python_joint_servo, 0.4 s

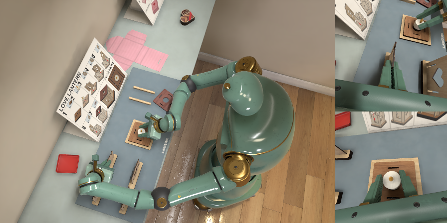R joints 66 0 -70 102 54 -125 -68, 538 69 859, 69 7 -72, 10 -100 0, 36. L joints 87 34 -54 42 -116 120 -128, 645 267 903, -6 -69 -72, -100 9 0, 3. Torso joints 221. Camera 356 620 2299, 5 -43 -90, -98 -21 4
right.servo_j([1.149, 0.005, -1.221, 1.774, 0.940, -2.188, -1.188])
right.gripper.move(0.036)
left.servo_j([1.511, 0.588, -0.934, 0.734, -2.022, 2.086, -2.239])
left.gripper.move(0.003)
torso.move(0.221)

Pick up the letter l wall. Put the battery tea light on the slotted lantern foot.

right.servo_j([1.140, 0.016, -1.246, 1.765, 0.909, -2.146, -1.193])
right.gripper.move(0.030)
left.servo_j([1.512, 0.587, -0.936, 0.731, -2.023, 2.088, -2.241])
left.gripper.move(0.000)
